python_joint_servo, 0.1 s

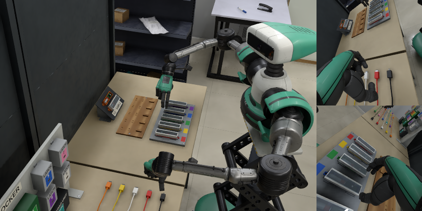R joints 84 80 -89 108 118 -56 -59, 431 -265 920, 1 3 -100, 26 97 3, 58, tips 15 11 124, 24 84 125, 6 84 125, -10 40 65, -22 39 59. L joints 98 70 -98 88 126 -69 -71, 491 310 958, 0 0 -100, -17 98 0, 25, tips 16 -19 106, 16 -74 108, 7 -44 74, -10 -40 66, -21 -39 59. Torso joints 265. Base. Camera 578 1225 1946, -6 -82 -57, -100 3 6
right.servo_j([1.464, 1.391, -1.552, 1.879, 2.058, -0.985, -1.038])
right.gripper.move(0.058)
right.move_thumb(0.015, 0.011, 0.124)
right.move_index(0.024, 0.084, 0.125)
right.move_middle(0.006, 0.084, 0.125)
right.move_ring(-0.010, 0.040, 0.065)
right.move_little(-0.022, 0.039, 0.059)
left.servo_j([1.709, 1.222, -1.704, 1.528, 2.193, -1.206, -1.236])
left.gripper.move(0.025)
left.move_thumb(0.016, -0.019, 0.106)
left.move_index(0.016, -0.074, 0.108)
left.move_middle(0.007, -0.044, 0.074)
left.move_ring(-0.010, -0.040, 0.066)
left.move_little(-0.021, -0.039, 0.059)
torso.move(0.265)
base.move(0.000, 0.000, 0.000)

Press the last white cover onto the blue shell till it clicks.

right.servo_j([1.514, 1.290, -1.525, 1.767, 2.050, -1.057, -1.002])
right.gripper.move(0.065)
right.move_thumb(0.015, 0.007, 0.124)
right.move_index(0.024, 0.087, 0.125)
right.move_middle(0.006, 0.087, 0.125)
right.move_ring(-0.010, 0.040, 0.066)
left.servo_j([1.710, 1.223, -1.703, 1.529, 2.193, -1.207, -1.235])
left.move_thumb(0.016, -0.019, 0.107)
